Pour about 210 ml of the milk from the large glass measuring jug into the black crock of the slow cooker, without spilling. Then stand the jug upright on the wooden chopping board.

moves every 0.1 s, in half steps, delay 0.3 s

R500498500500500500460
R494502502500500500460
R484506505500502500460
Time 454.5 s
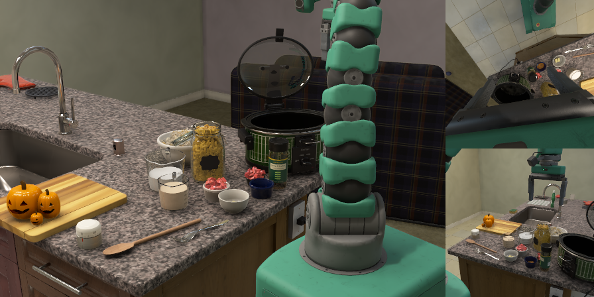C520 R577582656501600501424501435110e572518596

R464514509502506502460
R443522516502510502471
R423530521502512502500
R409536525502514502500
R405540527504516502500
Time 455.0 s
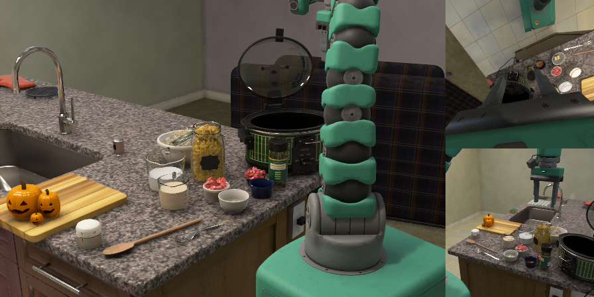C520 R572585658500600501422501437046e570518596

R401542529504516504500
R401542527504516504500
R401542529506516504500
R401542527506514502500
R403542527506514504500
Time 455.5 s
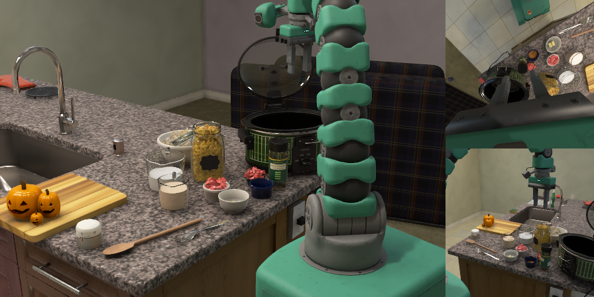C520 R548596665499600503415500448042e557522602

R403542529506516504500
R403544529504516504500
R403544529504516502500
R403544529506516502500
R403546529506516504500
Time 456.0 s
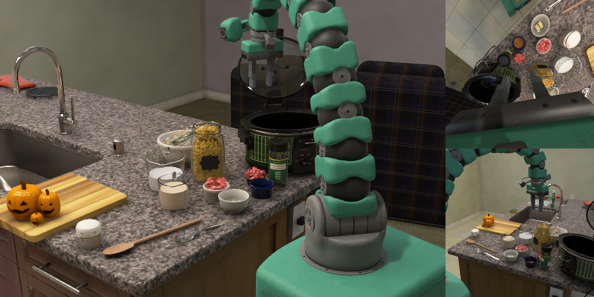C520 R522607672498600507408501461042e541529608

R403546531506514504500
R405546531506514502500
R407548529506516502500
R407550531506516502500
R407550531506516502500
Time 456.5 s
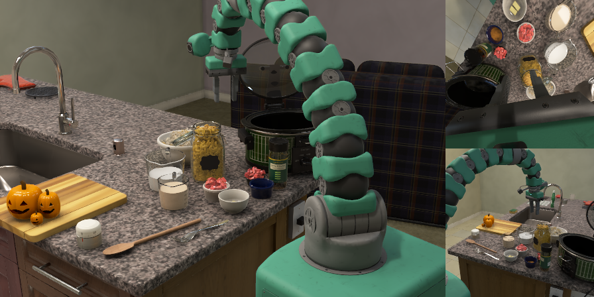C520 R496620680498599511404501474042e524540617

R409554531506516502500
R409556533506514502500
R415556533506514502500
R417562531506514502500
R433560526506514502500e451580528
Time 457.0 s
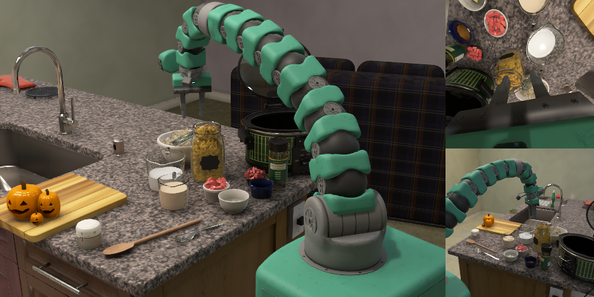C520 R472634687499599515401501488042e507557627

R449554524506512502500e459566517
R469540517504508502500
R486528512504504502500
R498514506
hold
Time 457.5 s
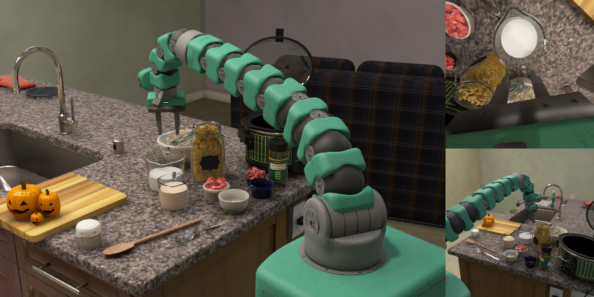C520 R454650694501598518400501500042e494578636

hold
R502496500
hold
hold
hold
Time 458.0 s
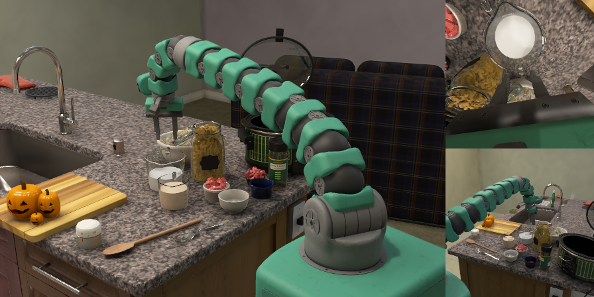C520 R453653695500598519400500501042e492582636

R502494498
hold
R502494498
hold
hold
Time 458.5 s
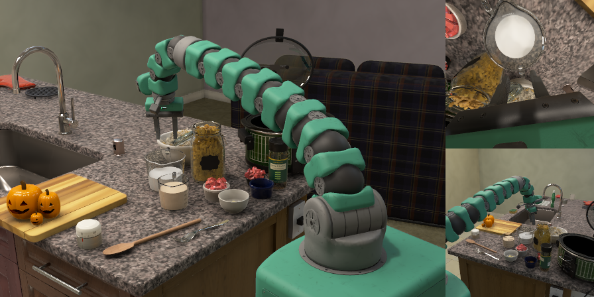C520 R453653695500598519400500501042e493582636

R500504504500502500500
R498512512
R497526522498500500500
R497536528
R497548526498500500500
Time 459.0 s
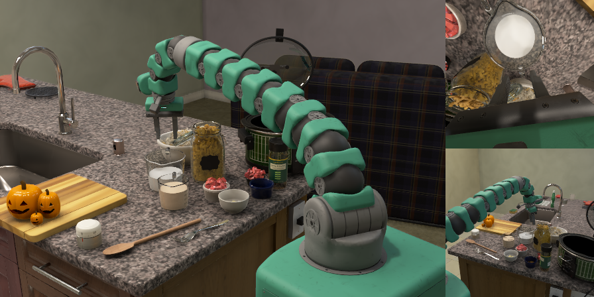C520 R453654696500598519400500502042e492582637

R499550518
R498550512
R500542508
R502538504500500502500
R504530500
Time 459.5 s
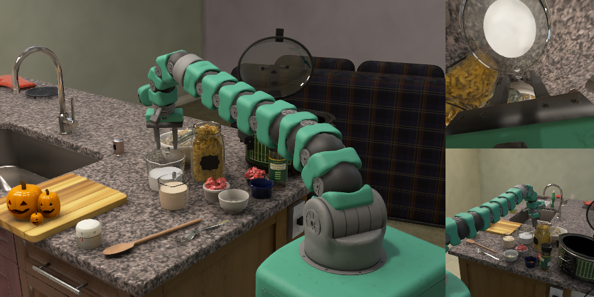C520 R452665702501598517400501502042e491598643

R504518498
R500508498
hold
hold
hold
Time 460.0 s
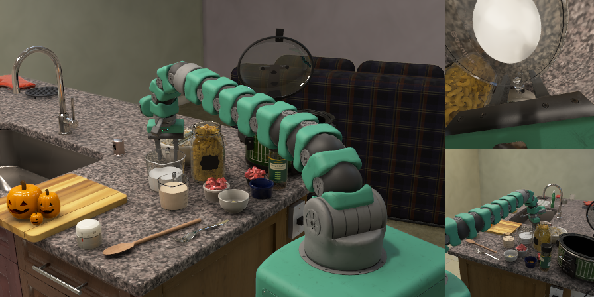C520 R453674702500599517400500502042e491602644

R502498500500500500472
hold
hold
hold
hold
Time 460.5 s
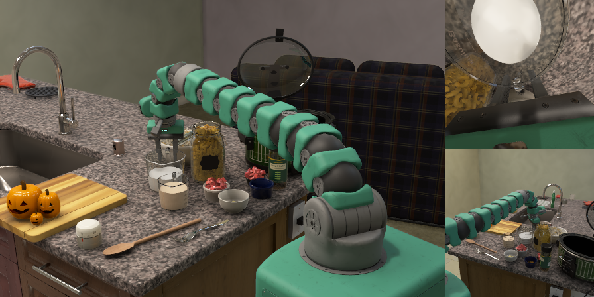C520 R452674703500598517400500502024e491603644

hold
R500492496
R498488494
R496478492
R496472490
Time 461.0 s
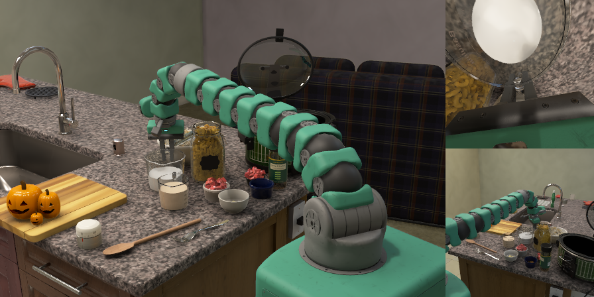C520 R453674703500599517400500502015e491603644

R496466490
R496464490
R496462490
R496464490
R496470492
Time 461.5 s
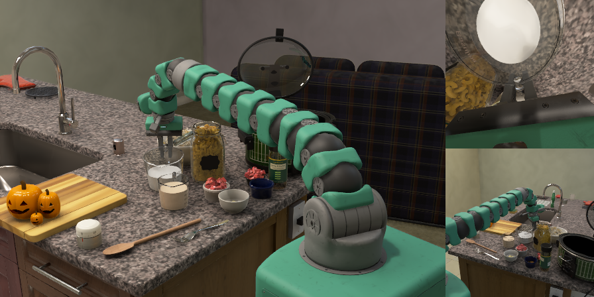C520 R451670701500599517400500501015e490600643

R498478496
R500486498
hold
hold
hold
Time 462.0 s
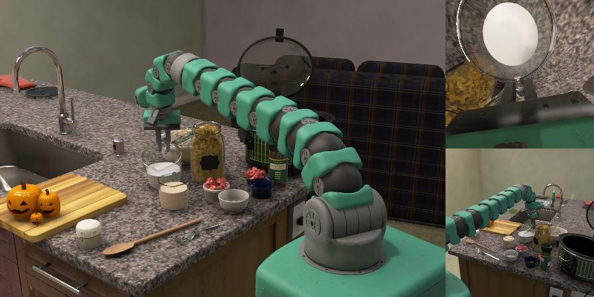C520 R450665699500598517400500502015e490596641

R502494498500500500492
R502494498500500500492
R502494498500500500492
hold
hold
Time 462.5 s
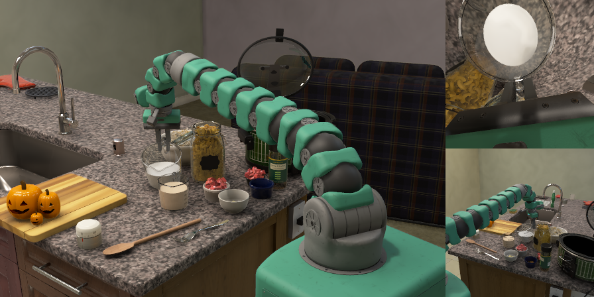C520 R450664699500598517400500502015e490596641

hold
R502490498
R502478498e502490502
R502460498e502474502
R502440498e500464504
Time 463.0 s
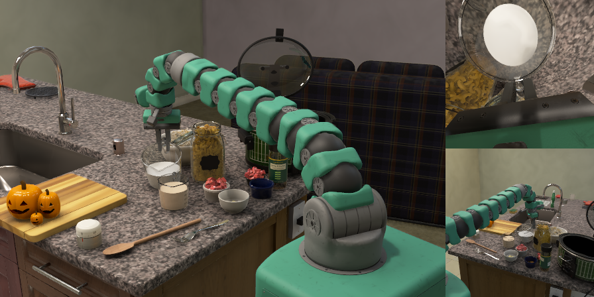C520 R450664699500598517400500502015e490596642

R502430496e498460504
R502438496e498464504
R502450494e500466504
R500456496e498466502
R502450496496500500500e498464504
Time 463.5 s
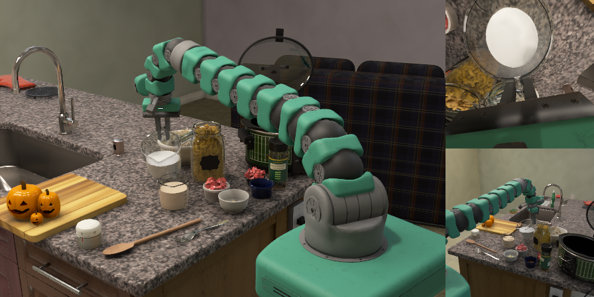C520 R450653699500598518400500502015e490587641

R502452496e500464504
R502464496e500470502
Re500490502
hold
hold
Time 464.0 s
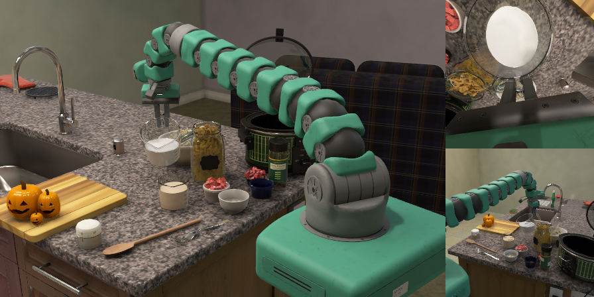C520 R450644699500598518400500502015e490577641

hold
hold
hold
hold
hold
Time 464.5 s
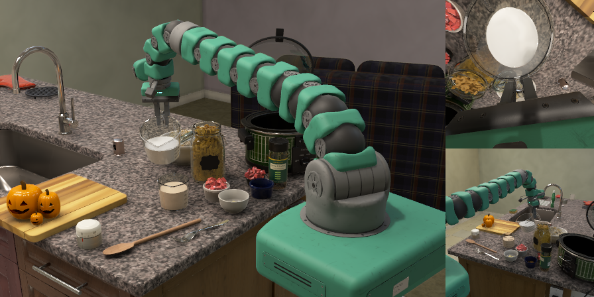C520 R450643699500598518400500502015e490574641

hold
hold
hold
hold
hold
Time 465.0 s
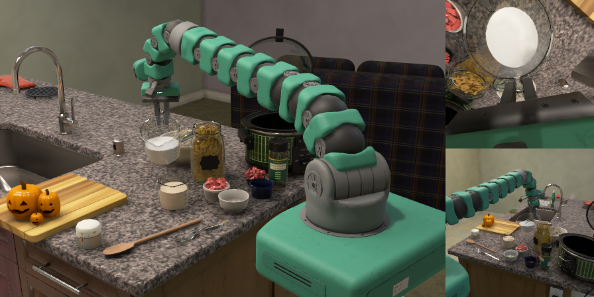C520 R450643699500598518400500502015e490574641

hold
R502478494
R502464492
R502438490498494500500e496466488
R502418488498486500500e495452482
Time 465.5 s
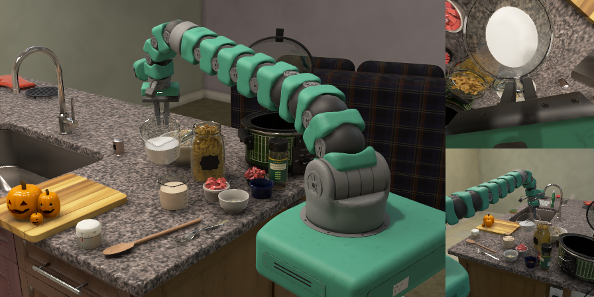C520 R450643699500598518400500502015e490574641

R508402490498476500500e501444482
R516404495498466500500e514456492
R526418501498462498500e524462497
R532432505498462500500e526468499
R538444511498462500500e534470503
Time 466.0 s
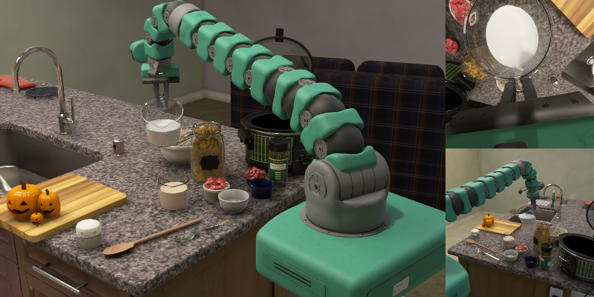C520 R451626698498598517401500488015e489565639

R548454510498462498500e540482511
R553462518498460500500e546484512
R555468516498462500500e549490516
R557474518498462498500e549494518
R559484518498462496500e549500520
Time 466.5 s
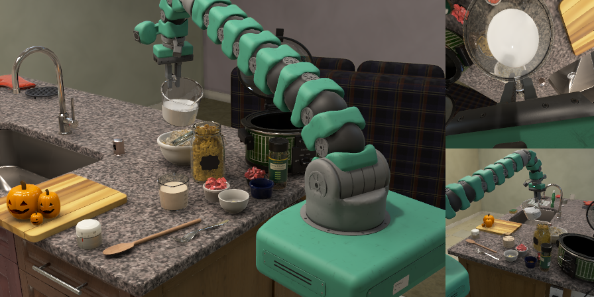C520 R461613701494598517411502454015e497553639

R559490516498462498500e549500518
R559492516498462498500e549504518
R561490518498462498500e551504518
R559490518500462500500e551500516
R561496516500462500500e552498512
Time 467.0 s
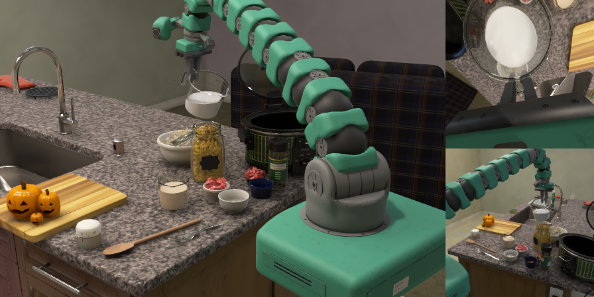C520 R475610706489598514433503426015e510548642

R567498514500462500500e552502512
R565502514500462500500e555504514
R567504514500462502500e555508514
R567502516502462502500e555512516
R567506516502462502500
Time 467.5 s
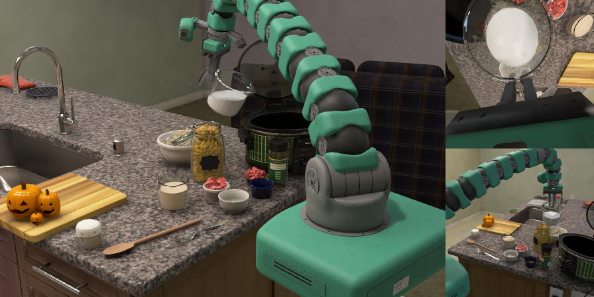C520 R491611711483598512463505407015e524545646

R573510518502462500500
R575512519502462502500
R585518525502466504500
R593526531502472504500
R591544533502482504500
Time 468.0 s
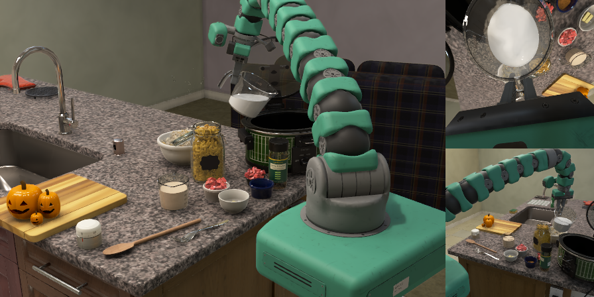C520 R508615716476597507497507400015e538548652

R575554529502490504500
R553556518
R528550509
R508528500500502498500
R504510496
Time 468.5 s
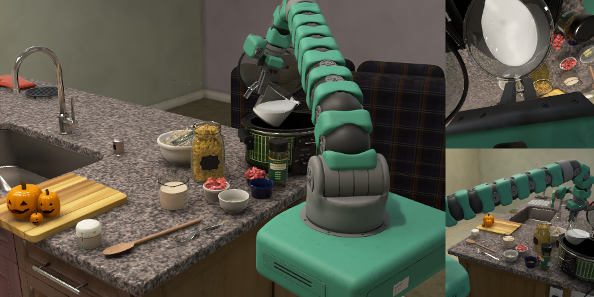C520 R529627724470595504516509402015e556562661

R502498498
hold
hold
hold
R502490498502498498500
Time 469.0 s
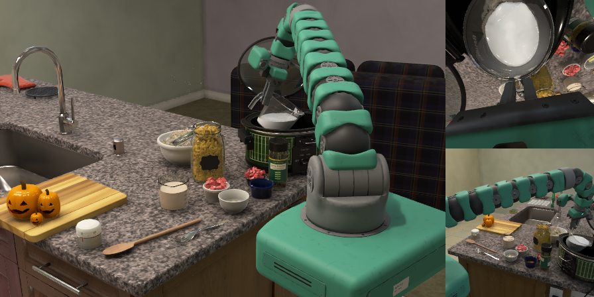C520 R531635725470595504515508401015e558567663

hold
hold
R504490498502500500500
hold
hold
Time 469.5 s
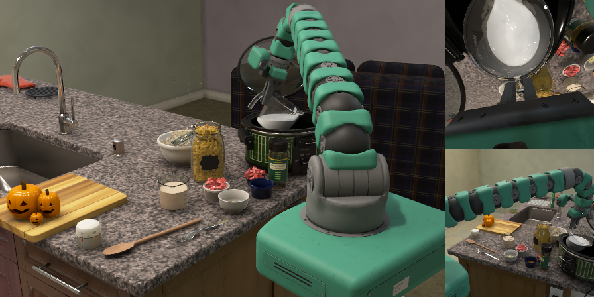C520 R531635725470595504516509402015e558567663

hold
hold
hold
R502490498502500502500
R504488498502500508500
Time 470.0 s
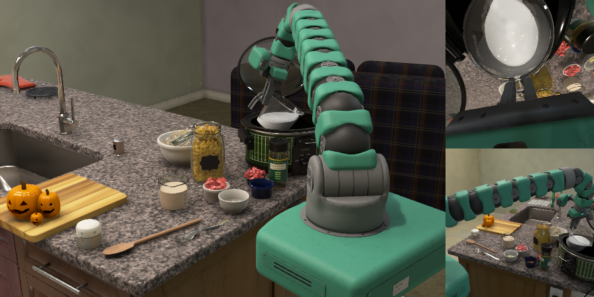C520 R531635725469595504516509402015e558566662

R506484498500500512500
R508484496499500516500
R508484498501500518500
R512482500503500518500
R512480498501500516500e540506501
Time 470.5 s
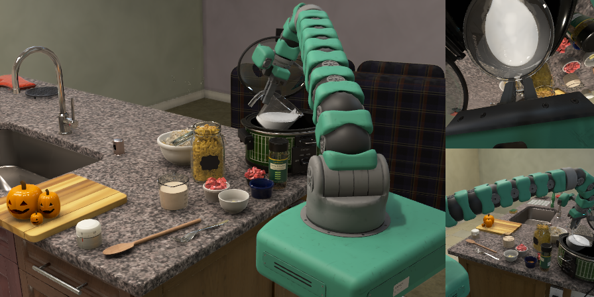C520 R531634725462592504515510402015e561566662

R512484498500500514500e538508503
R516486497500500514500e534508501
R514486498500502514500e528506501
R516490499500502514500e524508499
R514490498502500514500e522510499
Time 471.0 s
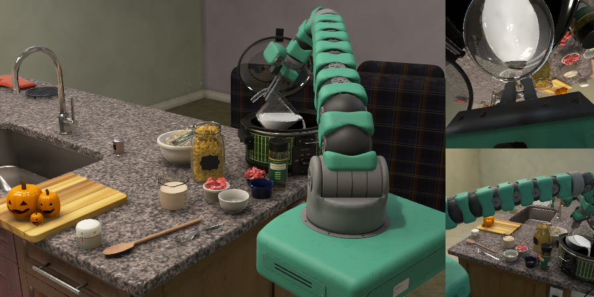C520 R534632725447585504513513402015e571569663

R512490498502500512500e522512501
R512490500500500512500e522514501
R512490500500500512500e524514505
R512492498500500512500
R514494496500500510500
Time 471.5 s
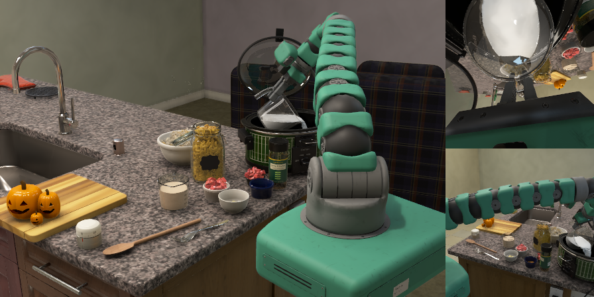C520 R536631725437577504511514402015e577572662

R512492498500500510500
R510490498502500510500
R510490500502500508500
R510486498500500508500
R510492500500500508500
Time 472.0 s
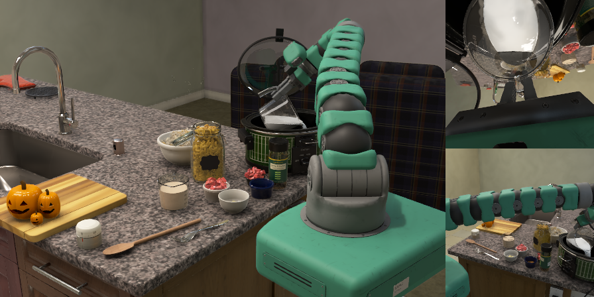C520 R539631725429570503510515402015e583576663

R508492500500500508500e522510501
R506492498500500506500e522502499
R508492498
hold
R502492498502500502500
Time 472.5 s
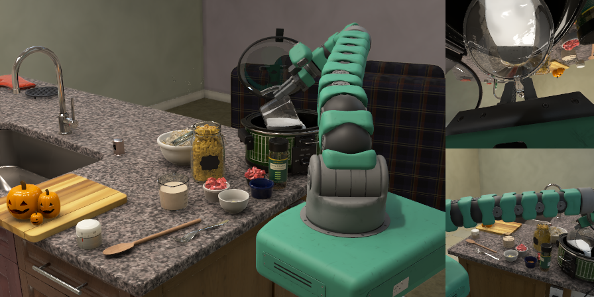C520 R541630725424565503509515402015e587580663

R502494498502500500500
R494494498500500492500
R484496499499500484500
R476500499501500476500
R474502497501500468500
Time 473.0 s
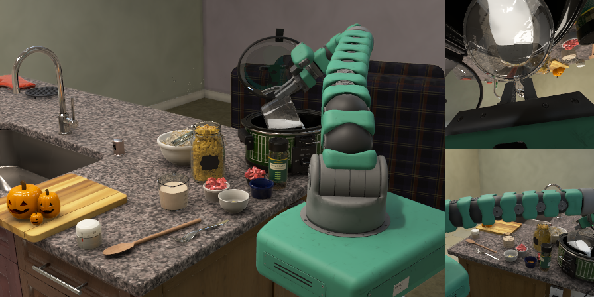C520 R541630725424565504509516402015e589579663

R474502495501500466500
R476502497501500466500
R482504497501500466500
R484508497501500466500
R486510496501500466500
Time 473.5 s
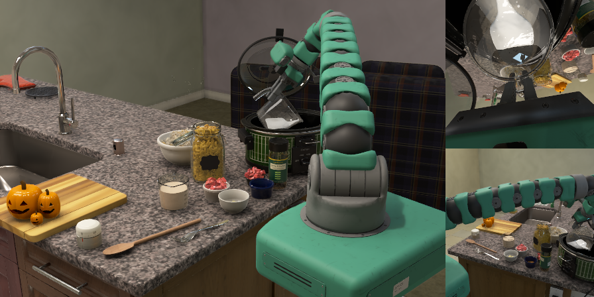C520 R535632726444583504512513402015e577570662

R492508498499500464500
R496502498501498464500
R500498502503498466500
R504490496501500466500e438514502
R506484494501500464500e432514500
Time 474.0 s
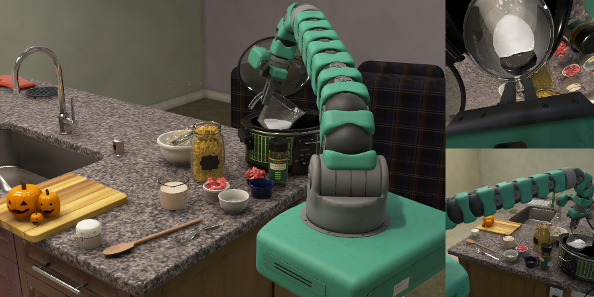C520 R531635725473596504516508402015e560567663

R508482490501500464500e428496492
R513474484501500464500e431480482
R517468479501500466500e439474482
R515470481501500468500e445480480
R516474485501500474500e455486486
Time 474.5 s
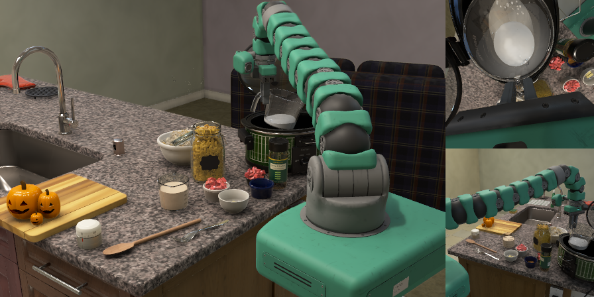C520 R532633724504600504518503402015e544570662

R512480490501500482500e468492493
R508486494500500490500e482500493
hold
R502494498
R502494498502500496500
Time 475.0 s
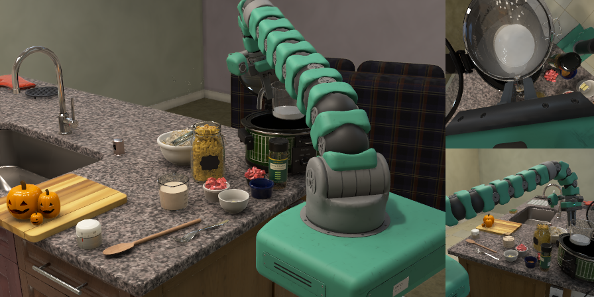C520 R535628721525597505518500402015e532565658

hold
hold
hold
R502492498500500496500
R496492494
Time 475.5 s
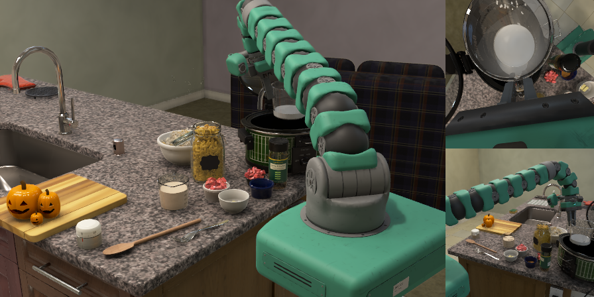C520 R535628720526596505518500402015e531564658

R488492490
R469488481500498496500
R447482472502496496500
R423480461502492498500
R412480447500488498500
